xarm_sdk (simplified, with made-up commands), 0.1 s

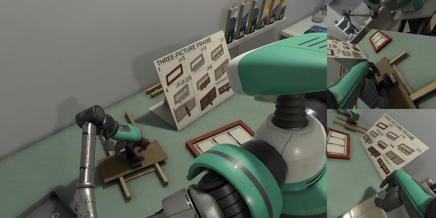R 376 -447 94, -6 10 -99, 78 62 2, 18, tips 15 24 124, 15 70 126, 7 44 74, -10 40 66, -22 40 59. L 447 218 45, 0 1 -100, 24 97 1, 24, tips 17 -20 106, 17 -74 107, 6 -44 74, -10 -40 66, -21 -39 60. Base. Camera -72 518 743, 59 -49 -64, -64 -77 0
right.set_servo_cartesian([376.1, -447.4, 94.3, 178.9, -6.6, 128.8])
right.set_gripper_position(158)
right.move_thumb(15.1, 23.9, 124.4)
right.move_index(15.1, 69.7, 125.6)
right.move_middle(6.5, 43.7, 73.9)
right.move_ring(-9.8, 39.9, 66.1)
right.move_little(-21.6, 39.6, 59.2)
left.set_servo_cartesian([446.5, 217.8, 45.3, 179.4, 0.0, 165.9])
left.set_gripper_position(212)
left.move_thumb(16.6, -19.9, 106.3)
left.move_index(16.8, -73.9, 107.3)
left.move_middle(6.4, -43.7, 74.0)
left.move_ring(-9.9, -40.1, 66.4)
left.move_little(-21.2, -38.7, 59.8)
base.move(0.0, 0.0, 0.0)

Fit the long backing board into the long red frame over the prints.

right.set_servo_cartesian([376.2, -447.4, 94.0, 178.9, -6.6, 128.8])
right.set_gripper_position(153)
right.move_thumb(15.2, 23.9, 124.5)
right.move_index(15.1, 69.6, 125.4)
right.move_middle(6.5, 43.9, 74.0)
right.move_ring(-9.9, 39.8, 66.1)
right.move_little(-21.4, 39.6, 59.3)
left.set_servo_cartesian([447.4, 216.3, 33.1, 179.9, 0.2, 166.9])
left.set_gripper_position(215)
left.move_thumb(16.2, -19.3, 106.3)
left.move_index(16.7, -74.2, 107.6)
left.move_middle(6.4, -43.9, 73.2)
left.move_ring(-10.0, -40.3, 65.7)
left.move_little(-20.9, -38.6, 59.9)
base.move(-0.1, 0.0, 0.0)
